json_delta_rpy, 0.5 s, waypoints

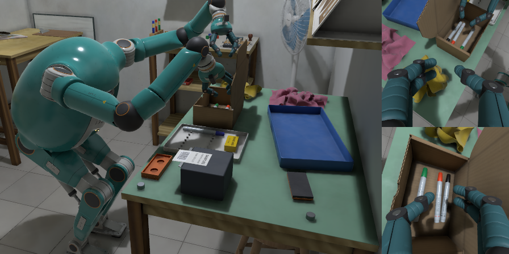R 631 -5 101, 23 59 -78, 91 16 39, 32, tips 0 -27 146, 12 21 146, -12 21 147. L 589 214 186, 32 -56 -77, -87 -50 0, 30, tips 0 24 146, 12 -23 147, -12 -23 147. Base. Camera 895 -1217 548, -27 86 -43, 95 30 1

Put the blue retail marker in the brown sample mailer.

{"right": {"position": {"x": -21.2, "y": -67.2, "z": 11.9}, "rotation": {"roll": -4.8, "pitch": 13.0, "yaw": -30.6}, "grip": 0.22, "thumb": {"thumb_x": 0.0, "thumb_y": 4.1, "thumb_z": -1.1}, "index": {"index_x": 0.0, "index_y": -0.4, "index_z": -0.5}, "middle": {"middle_x": 0.0, "middle_y": 0.1, "middle_z": -0.1}}, "left": {"position": {"x": 0.2, "y": -0.2, "z": -0.2}, "thumb": {"thumb_x": 0.0, "thumb_y": -0.1, "thumb_z": 0.1}, "index": {"index_x": 0.0, "index_y": -0.4, "index_z": 0.4}, "middle": {"middle_x": 0.0, "middle_y": -0.4, "middle_z": 0.4}}, "base": {"forward": 0.1, "left": -0.2, "turn_left": 0.0}}
